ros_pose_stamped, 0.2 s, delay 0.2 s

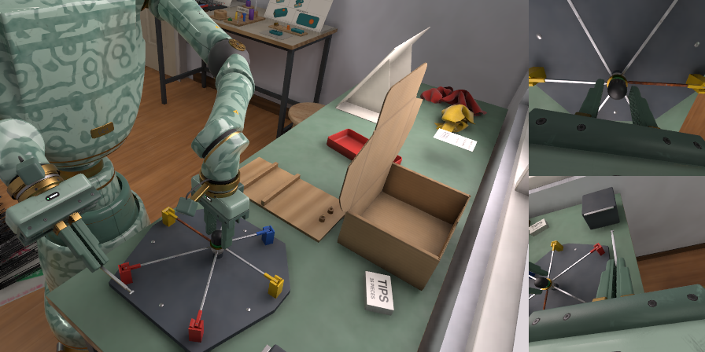R 495 -249 160, 82 0 -57, 0 -100 0, 3. L 542 -31 71, 0 0 -100, -98 18 0, 38. Base. Camera 863 -413 596, -42 68 -60, 81 58 9
right_pose: {position: {x: 0.4952, y: -0.2486, z: 0.1595}, orientation: {x: -0.887, y: 0.001, z: -0.462, w: 0.002}}
right_gripper: {position: 0.0027}
left_pose: {position: {x: 0.5421, y: -0.0307, z: 0.0710}, orientation: {x: -0.639, y: 0.769, z: 0.001, w: 0.003}}
left_gripper: {position: 0.0383}
base: {forward: 0.0000, left: 0.0000, turn_left: 0.000}

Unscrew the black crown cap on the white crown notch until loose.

right_pose: {position: {x: 0.4952, y: -0.2487, z: 0.1595}, orientation: {x: -0.887, y: 0.001, z: -0.462, w: 0.002}}
right_gripper: {position: 0.0000}
left_pose: {position: {x: 0.5419, y: -0.0312, z: 0.0709}, orientation: {x: -0.449, y: 0.894, z: 0.000, w: 0.007}}
base: {forward: -0.0001, left: 0.0002, turn_left: 0.000}
